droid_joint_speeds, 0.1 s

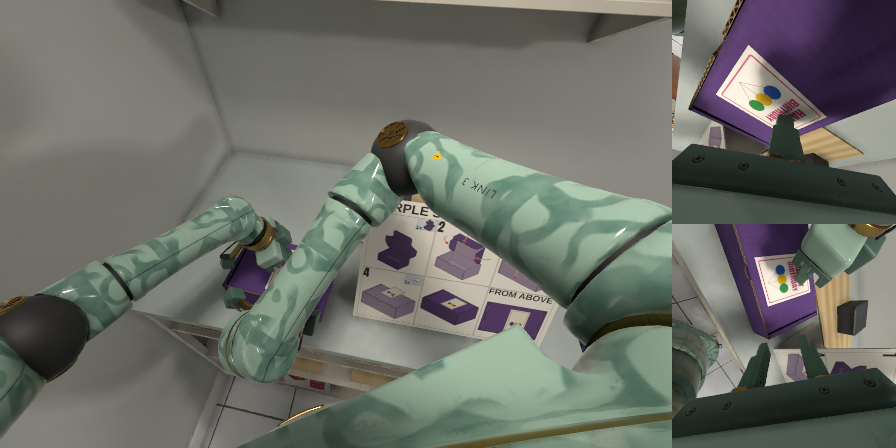R joints 80 -1 -122 111 96 -127 113, 327 -54 161, 49 -36 -79, 65 -46 61, 40. L joints 60 5 -85 59 98 -66 -28, 469 -61 96, -3 -43 -90, 100 -7 0, 0. Torso joints 492. Base. Head -21 51. Camera 96 -28 683, 58 -22 -78, -36 -93 0

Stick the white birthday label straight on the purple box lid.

[0.00, 0.01, 0.00, 0.01, -0.01, 0.00, 0.00, 0.64, -0.05, 0.22, -0.06, 0.38, -0.13, 0.04, 0.19, 1.00, 0.000, 0.000, 0.000, 0.00, 0.00, 0.00]
